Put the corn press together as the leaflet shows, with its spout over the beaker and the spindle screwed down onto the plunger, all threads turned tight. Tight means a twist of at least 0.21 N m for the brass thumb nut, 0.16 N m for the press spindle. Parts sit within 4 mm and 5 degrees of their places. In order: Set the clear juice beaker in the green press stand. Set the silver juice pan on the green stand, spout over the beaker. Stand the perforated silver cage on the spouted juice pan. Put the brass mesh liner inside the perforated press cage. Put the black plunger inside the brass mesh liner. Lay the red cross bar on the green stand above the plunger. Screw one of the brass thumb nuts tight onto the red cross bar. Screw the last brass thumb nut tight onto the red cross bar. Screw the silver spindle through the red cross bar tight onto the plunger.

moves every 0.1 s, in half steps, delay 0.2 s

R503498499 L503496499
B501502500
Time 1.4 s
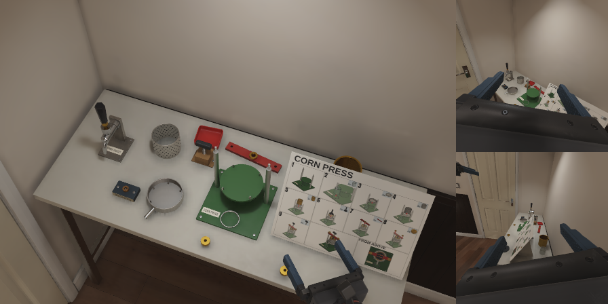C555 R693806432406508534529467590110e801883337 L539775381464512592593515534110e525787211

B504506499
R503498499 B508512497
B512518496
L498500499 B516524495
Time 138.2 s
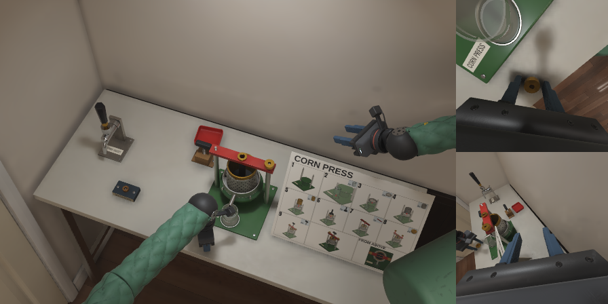C555 R576837503440556557569500573044e718744453 L477914453500600500515500401044e413824349

hold
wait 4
L501488498
L502476501
L502456507e498486518
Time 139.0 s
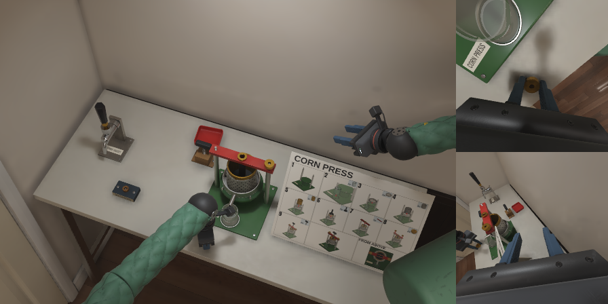C555 R576837503440556557569500573044e718744453 L477914453500600500515500401029e413824349

L505438515
L508418524
L512406532
L513396541
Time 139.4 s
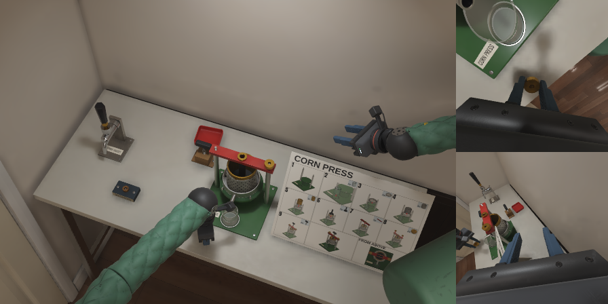C555 R576837503440556557569500573044e718744453 L477905456500600500515500401029e411820351

L513394545e506476553
L512392549e509472558
L513394547e510474559
L515396546e515478559
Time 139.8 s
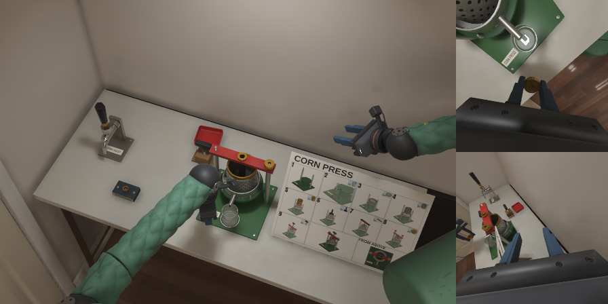C555 R576837503440557557569500573044e718744453 L480881466500600500515500401029e411815359

L515392548e518478562
L514400550e521478565
L514412556e526480569
L515432571e536486577
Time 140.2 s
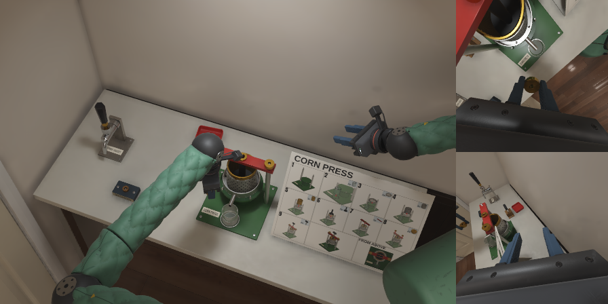C555 R576837503440556557569500573044e719744453 L482860476500600500515500401029e413809369

L515450582e545490582
L513476588e552496585
L508494588e554500579
L501506573e547502564
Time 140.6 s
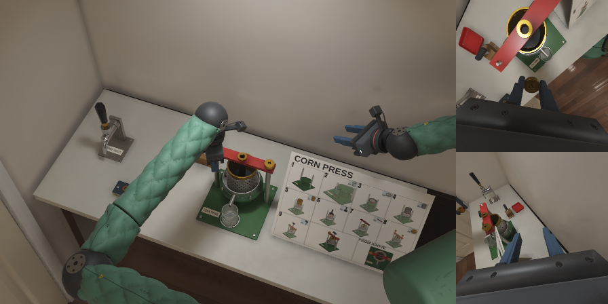C555 R576837503440557557569500572044e719744453 L485850490501600499515499401029e420806384

L497510550
L495512526
L495512507
hold
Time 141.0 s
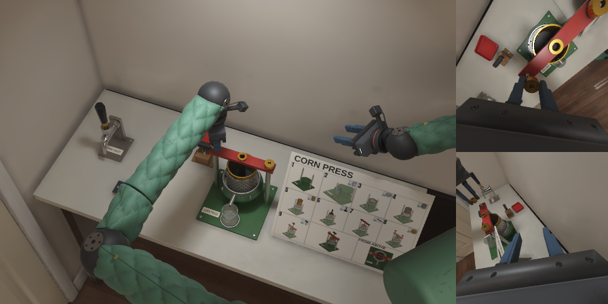C555 R576838503440557557569501573044e719744453 L485852504501600499515499401029e426806392

L499500497
hold
hold
hold
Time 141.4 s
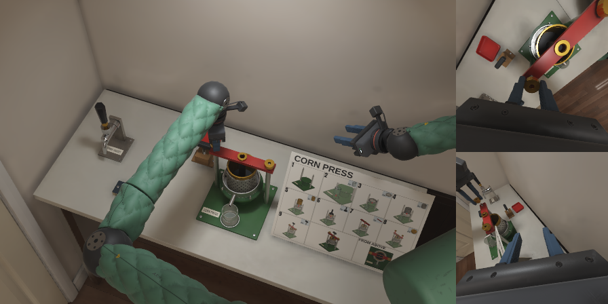C555 R576837503440556557569500573044e719744453 L485854505500600500515500401029e427807392

hold
L501500498
L501504498
L501508498
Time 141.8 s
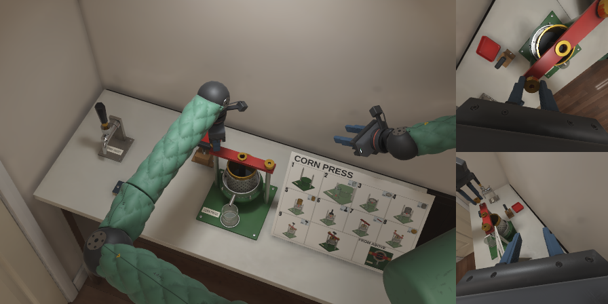C555 R577837503440556557569501573044e719744453 L485854505500600500515500401029e427807392

L501508498
L501508498
L499508497
L499506497
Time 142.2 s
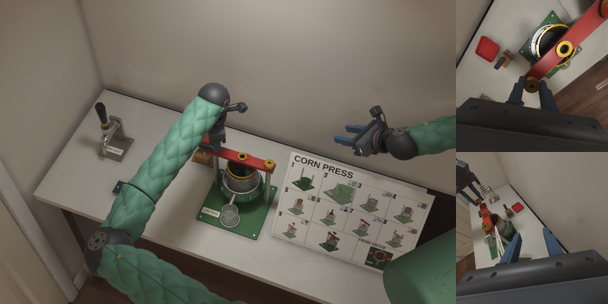C555 R576837503440556557569500573044e719744453 L485856505500600500515500401029e427808392

L501494498
L501488498
hold
hold
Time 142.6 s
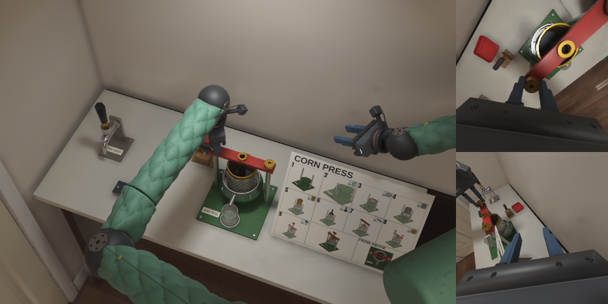C555 R576838503440556557569500573044e719744453 L485858505500600500515499401029e427808391

hold
hold
hold
L498502499501500498500
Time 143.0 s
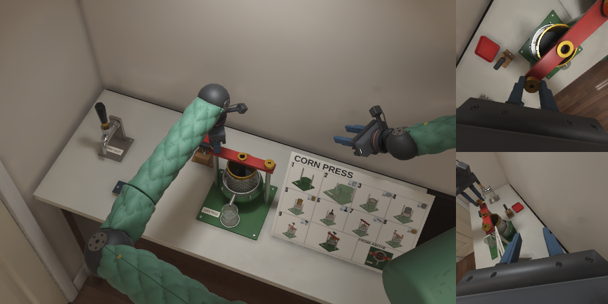C555 R577837503440556557569500573044e719744453 L485856505500600500515500401029e427808392

L498504499
L499508497
L501508498
L501504498
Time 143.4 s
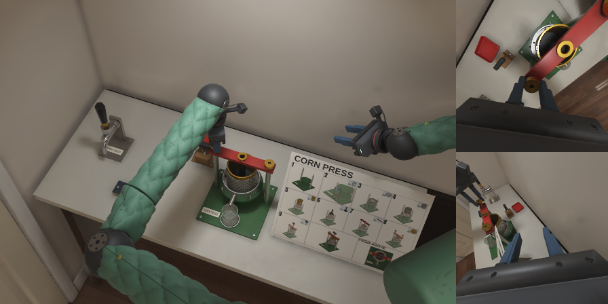C555 R576837503440556557569500573044e719744453 L485857505501600500515500401029e427809391

L501496498
hold
hold
hold
hold
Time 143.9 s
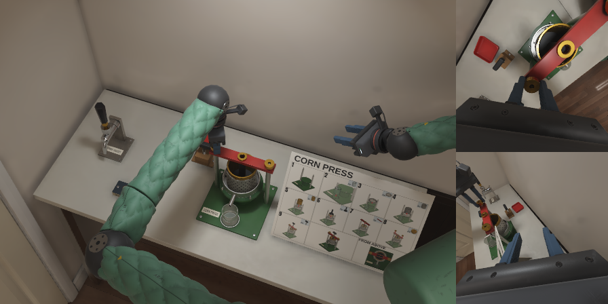C555 R576838503440556557569501573044e719744453 L485858505501600500515500401029e427809391

hold
L501496498502522501504
L501496498502550501500
L499496497500580500500
L499496497500602500500e503478516
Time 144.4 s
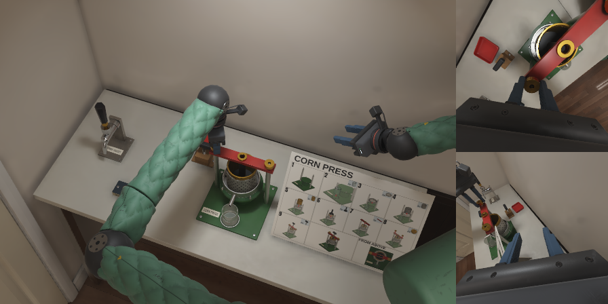C555 R576837503440556557569500573044e719744453 L485858505501600500505500400030e427808391

L499496497502612501500
L499496497502616501500
L499496497500616500500e502476518
L499496497500616500500
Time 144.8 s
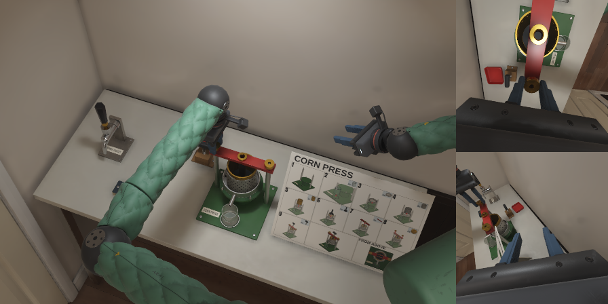C555 R576837503440556557569500573044e719744453 L485858505501600500438500421030e425803392

L499496497500616500500
L498496499502616501500e505480517
L498496499502616501500
L498496499502616501500
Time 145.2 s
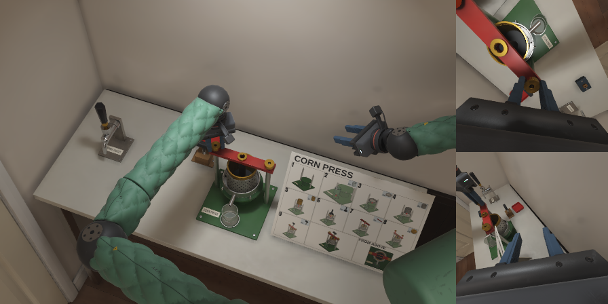C555 R576837503440556557569500573044e719744453 L485858505500600499400500492030e424798393

L498496499501616503500e507482517
L498496499501614503500
L498496499502616501500
L498496499500614500500e507484515
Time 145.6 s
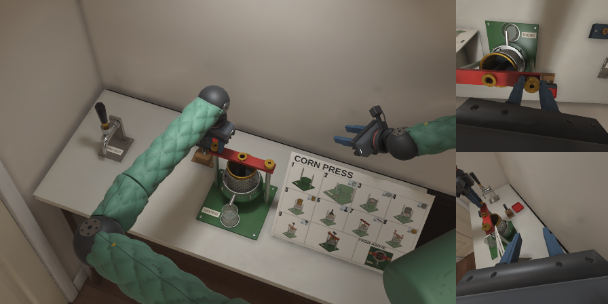C555 R576837503440556557569500573044e719744453 L485858505499600500427500568030e423794394

L498496499501616503500
L497496501501614503500
L499496502502616501500
L500496500502616501500e507486515
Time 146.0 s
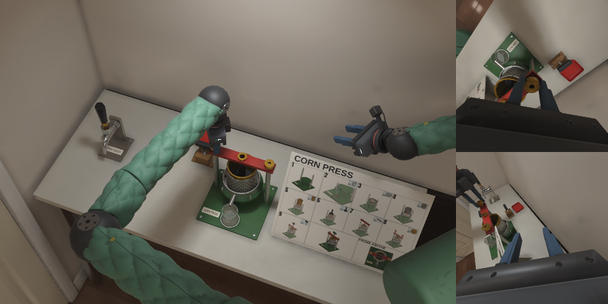C555 R576837503440556557569500573044e719744453 L485858505499600501499499600030e422790394

L500496500502614501500
L500498500500616500500
L500498500500614500500e511492517
L500498500502614501500
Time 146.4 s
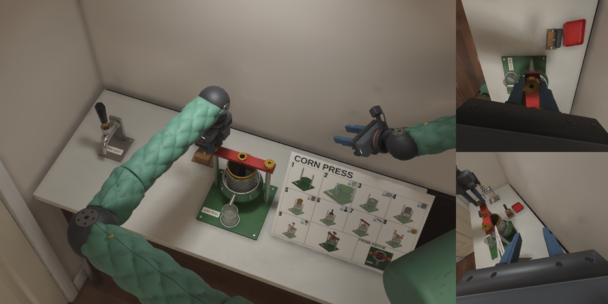C555 R576837503440556557569500573044e719744453 L485858505500600501573499568030e421787395

L500498500502614501500
L500498500502600501510e510494514
L500498500502522501500
L498498499500438500500
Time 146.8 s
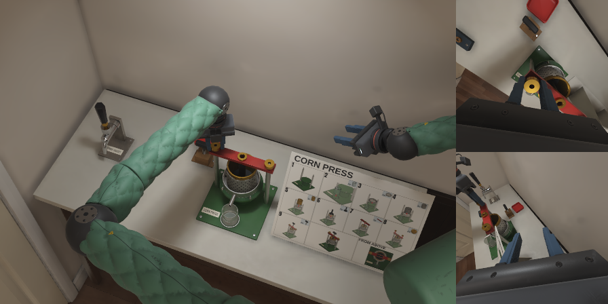C555 R576837503440556557569500573044e719744453 L485858505500600501600500493030e421784395

L499496496498392499500e513516511
L500494494498386499500
L500494494500382500500
L500496494500380500500e514522509
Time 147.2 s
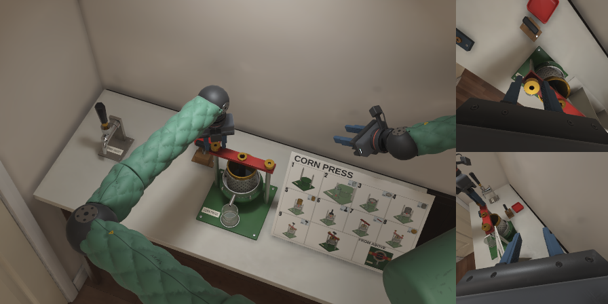C555 R576838503440557557569501573044e719744453 L485858506500600501594500533040e421786395

L499498496500382500500
L500496500501384498500
L501498498501384498500e515518512
L499498497500382500500
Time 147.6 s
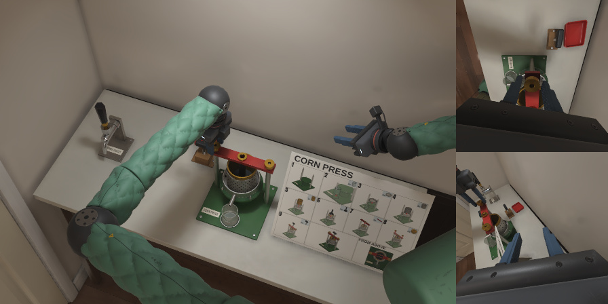C555 R576837503440556557569500573044e719744453 L485857505500600501538499593040e422790394

L499496497500384500500
L501498496500382500500
L501498496501382498500e516522510
L501498498501382498500
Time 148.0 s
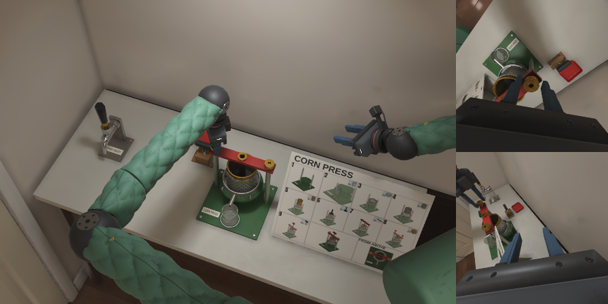C555 R576837503440556557569500573044e719744453 L485858505500600501457499590040e422793394

L499496497500382500500
L499498496500382500500
L501496498501380498500e517524511
L501498498501384498500
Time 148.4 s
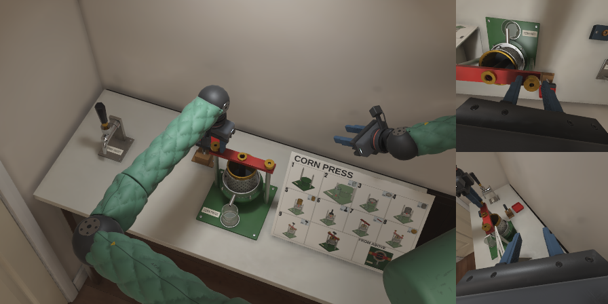C555 R576837503440556557569500573044e719744453 L485858505500600501404499528040e423797393

L501498498500382500500
L499498497500384500500e518526509
L499496497501386498500
L499496497501404498500
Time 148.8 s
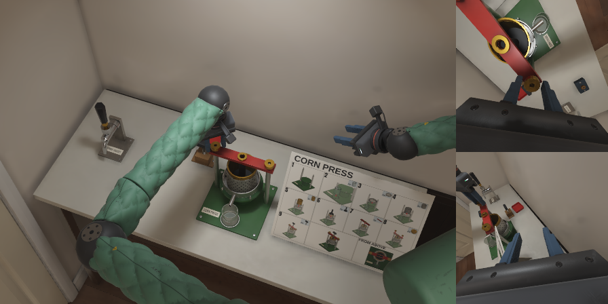C555 R576837503440556557569500573044e719744453 L485858505500600501415500448040e425801392

L501498496500428500500
L501498498500460500500
L499496497500486500500
L499496497
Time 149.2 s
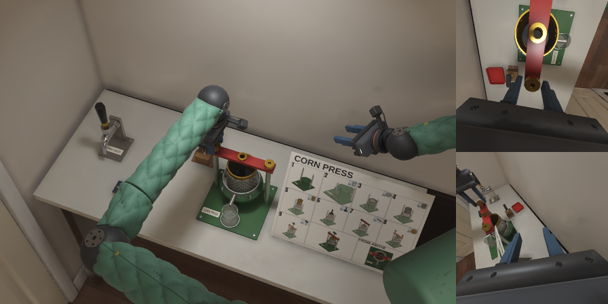C555 R576837503440556557569500573044e719744453 L485858505500600500461500408040e426805392

hold
L501498498500504500484
L499496497500524500500e508492513
L499496497500550500500
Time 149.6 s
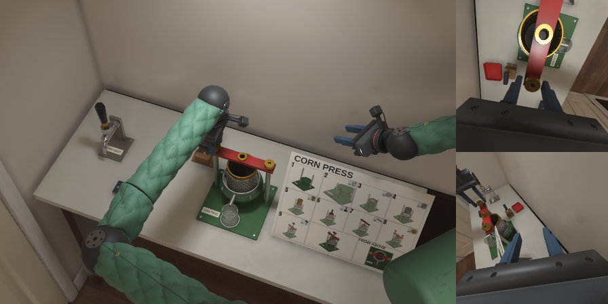C555 R576837503440556557569500573044e719744453 L485858505500600500462500407040e426805392

L499496497502580501500
L501496498502604501500e503480516
L501496498500614500500
L501496498499618502494
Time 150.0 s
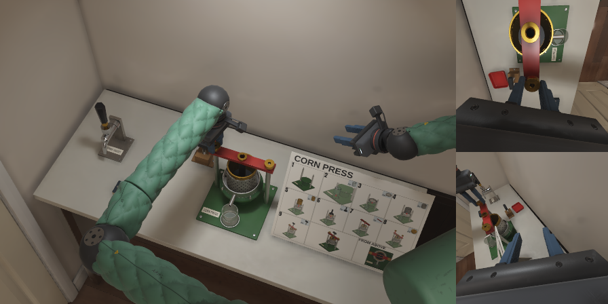C555 R576837503440556557569500573044e719744453 L485858505500600501422501438029e424801392

L499496497500616500500
L499496497500618500500e505480517
L499496497501618503500
L499496497501618503500
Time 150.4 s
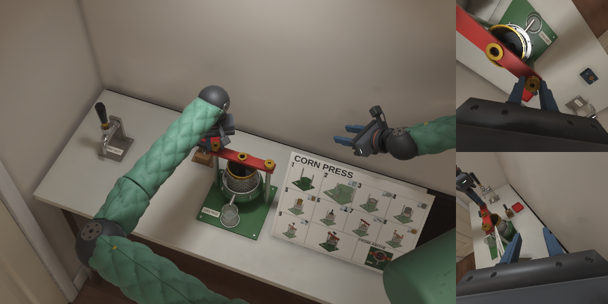C555 R576837503440556557569501573044e719744453 L485858505501600500400501507029e423797393

L499496497499618502500e508482518
L499496497500618500500
L499496497502618501500
L498496499502616501500e507486515
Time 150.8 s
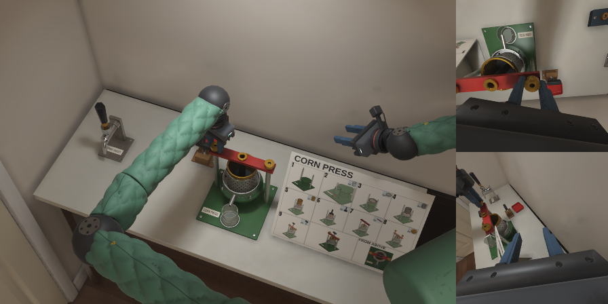C555 R576837503440556557569500573044e719744453 L485858505500600500439500579029e422793394

L496496499501616503500
L496496499501618503500
L498496499501618503500e509488516
L498496499500618500500
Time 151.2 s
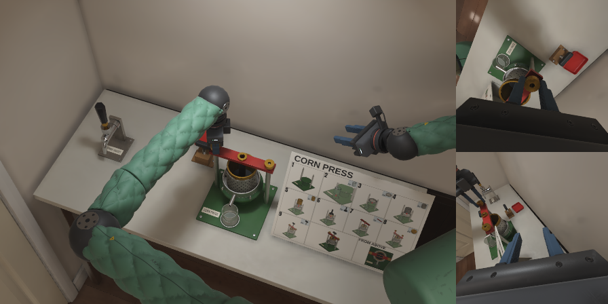C555 R577837503440556557569500573044e719744453 L485858505500600500517500599029e422789395

L498496499500618500500
L498496499502616501500e509488516
L498496499502616501500
L498496499502616501500
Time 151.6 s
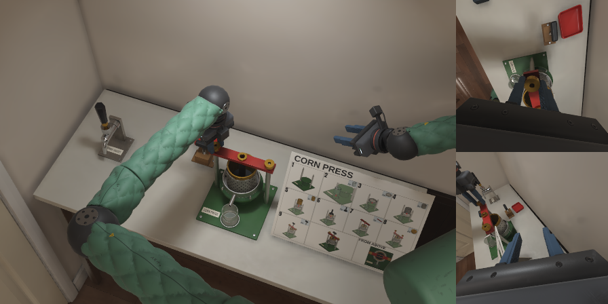C555 R576837503440556557569500573044e719744453 L485858505500600500585500552029e421786395

L498496499502600501510
L498496499502524501500e512500515
L500496500500440500500
L501498498500394500500
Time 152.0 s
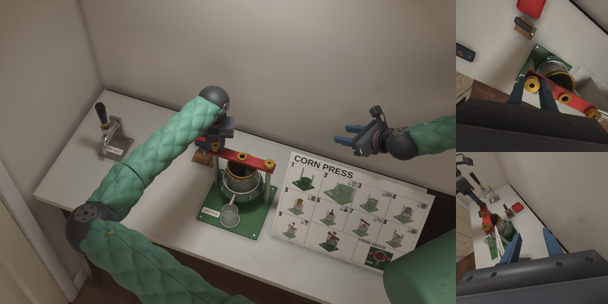C555 R576837503440556557569500573044e719744453 L485858505500600500598500482039e421784396

L501498496500384500500e514522509
L499498496500384500500
L499496496500382500500e513516511
L499498497500384500500
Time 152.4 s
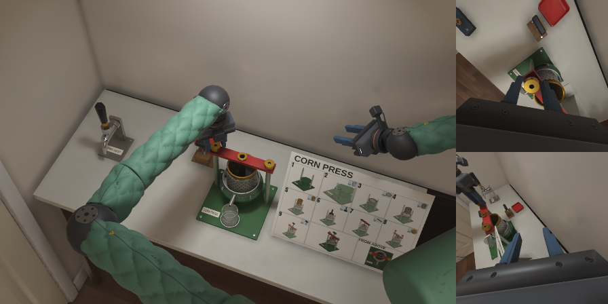C555 R576837503440556557569500573044e719744453 L485858505500600500579500561039e421787395

L500496500500384500500
L501498498501384498500e514520509
L501498496500382500500
L499496497500382500500
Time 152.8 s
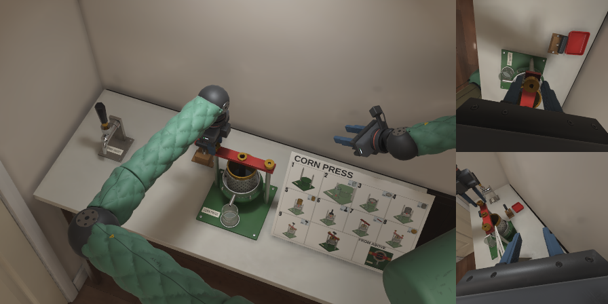C555 R576837503440556557569500573044e719744453 L485858505500600500519500598039e422790395

L499498496500386500500
L499498497500384500500e514522507
L501498498500384500500
L501496498500386500500
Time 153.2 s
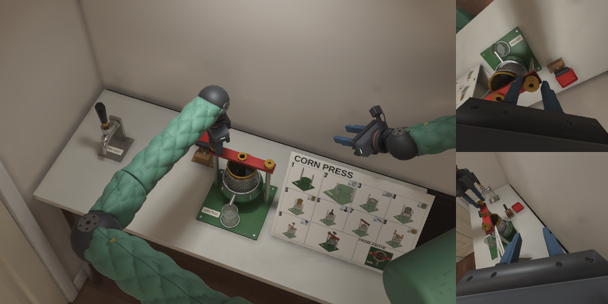C555 R576837503440556557569500573044e719744453 L485858505500600500440500580039e422794394

L501498496500384500500e516524508
L501496498501384498500
L499496497501382498500
L499498496500386500500e516526508
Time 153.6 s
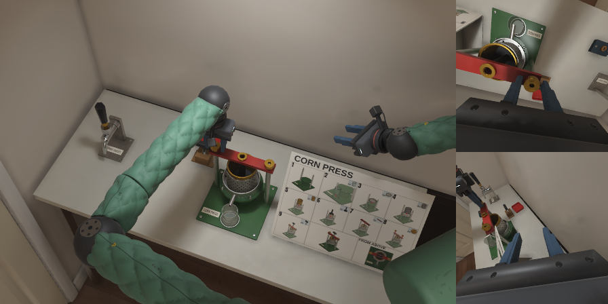C555 R576837503440556557569500573044e719744453 L485858505500600500400500509039e423798393

L501498498500386500500
L501498498500384500500
L501498498500382500500e519526507
L499496497500384500500
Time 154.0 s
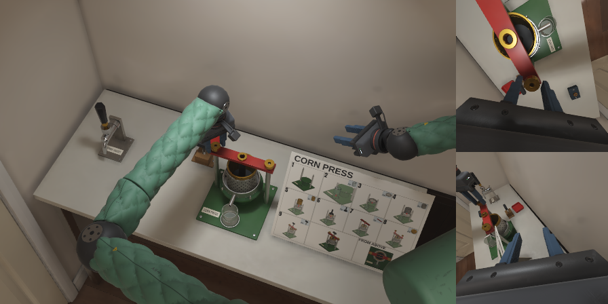C555 R576837503440556557569500573044e719745453 L485858505500600500425500433039e425803392

L499498497500404500500
L499500496500426500500
L501496498502458501500
L501496498502482501500
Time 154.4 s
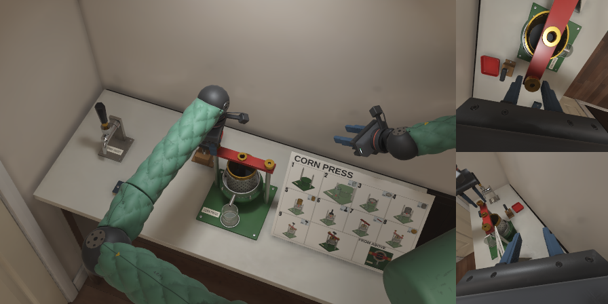C555 R576837503440556557569500573044e719744453 L485858505500600500490500400039e427807392

hold
hold
L499498496500526500485e506492513
L499498497500552500500
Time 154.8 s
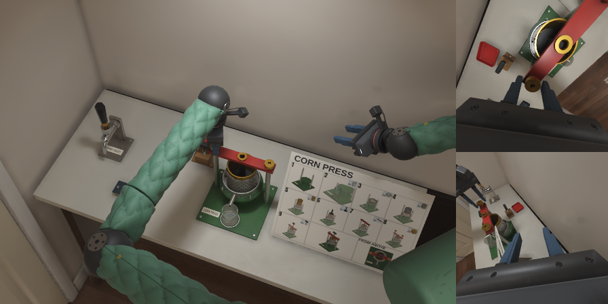C555 R576837503440556557569500573044e719744453 L485858505500600501504501400039e427808391

L499496497500580500500
L501498498500602500500e505480517
L501498498500614500500
L499498497500618500494
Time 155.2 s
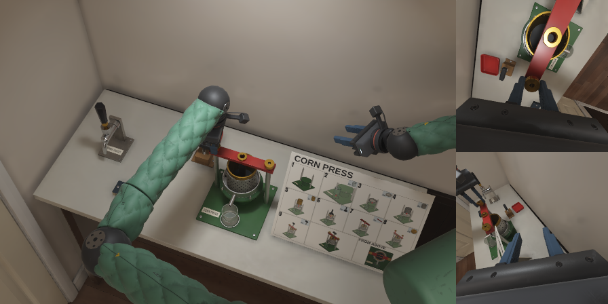C555 R576837503440556557569500573044e719744453 L485858505500600501453500412029e425804392

L499498497500616500500e503480516
L499498497499616502500
L499498497499616502500
L501498498500618500500e507482517
